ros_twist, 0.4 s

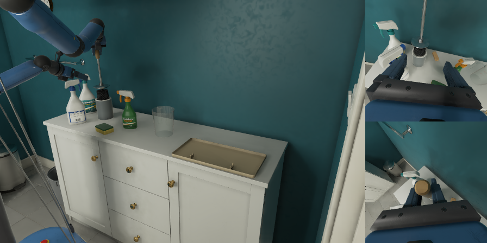R 652 302 412, 31 65 -69, 90 -43 0, 27. L 465 211 305, 86 22 -47, 25 -97 0, 94. Base. Camera -253 -1158 604, 70 61 -37, 65 -76 -2

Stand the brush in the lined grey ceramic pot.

right_twist: {linear: {x: -0.002, y: 0.000, z: -0.136}, angular: {x: 0.00, y: 0.00, z: 0.00}}
right_gripper: {position: 0.000}
left_twist: {linear: {x: 0.000, y: 0.000, z: 0.000}, angular: {x: 0.00, y: 0.00, z: 0.00}}
left_gripper: {position: 0.094}
cmd_vel: {linear: {x: 0.000, y: 0.000}, angular: {z: 0.000}}
